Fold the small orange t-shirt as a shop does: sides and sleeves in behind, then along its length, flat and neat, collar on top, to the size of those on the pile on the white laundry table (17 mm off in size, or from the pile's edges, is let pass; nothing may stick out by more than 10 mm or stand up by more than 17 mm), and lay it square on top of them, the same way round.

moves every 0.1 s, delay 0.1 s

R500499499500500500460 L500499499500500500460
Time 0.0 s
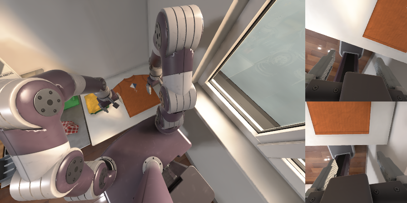C564 R505650349500600501580500561094e514536310 L440652317500600501580499561094e441543270

R498501497500499500460 L497501499500499500460
R496503495500498500463 L493503498500498500460
R492506493500496500500 L487506498500496500500
R489509491500495500500 L482509499500494500500
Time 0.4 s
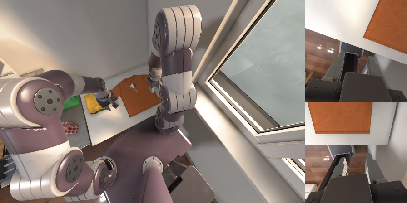C564 R503651349500600501578500562040e513536310 L438653317500600500578499562040e441544270

R486512489500493500500 L477512500500493500500
R483515487500491500500 L471515499500492500500
R481517485500490500500 L468516499501490500500
R480517484500490501500 L467517499501490501500
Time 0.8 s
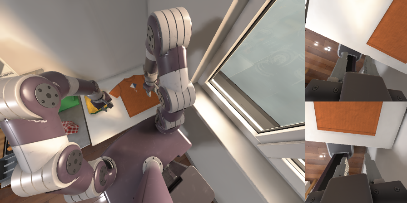C564 R497657344500600500570499571040e509538313 L427659317501600500570499571040e435547274

R479518483500489501500 L465518499500490501500
R480518483500489500500 L465518499500489501500
R480518484500490500500 L466518499500489501500
R480518484500490501500 L466517499500490501500
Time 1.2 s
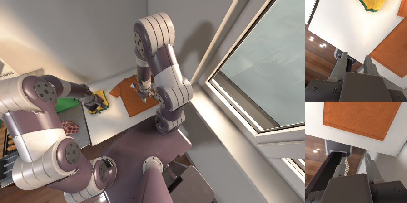C564 R488666337501600500558499581040e501542317 L411667318501600500558499582040e426553278

R479518484500489501500 L466517500500490501500
R480518484500489501500 L466518500501489501500
R480518484500489501500 L466518500501489501500
R480518484500490500500 L466518499500490501500
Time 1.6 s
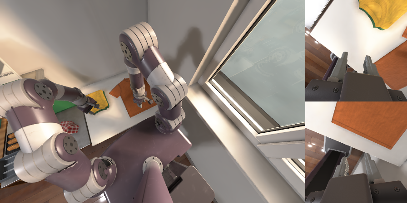C564 R479674331500600500544500590040e490548319 L396676318500600500544499590040e416561282

R479519484500490500500 L465518499500490501500
R479519484500489501500e469517500 L466517500500489501500e487512501
R480519483500489501500 L466517500500489501500
R481519484500489500500 L465518500500489500500
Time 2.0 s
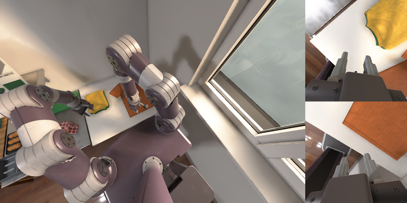C564 R469684324500600500529500596040e479556318 L381684319500600500529500596040e407570283

R481519485500490500500 L467518500501490500500
R482518486501490501500 L468517500501490501500
R485515488501491501500 L472514500500491501500
R487513490500492500500 L477512500500493501500
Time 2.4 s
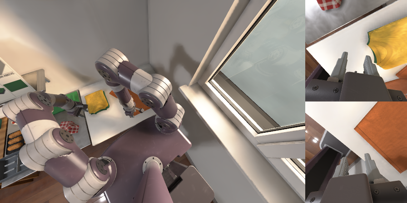C564 R461692317500600500514500599040e468564314 L367693319501600500514500599040e397581284

R489510492500494500500 L482509501500494501500
R493507494500496501500 L487506501500496501500
R496503496 L493503500500498501500
R499500499500499500500
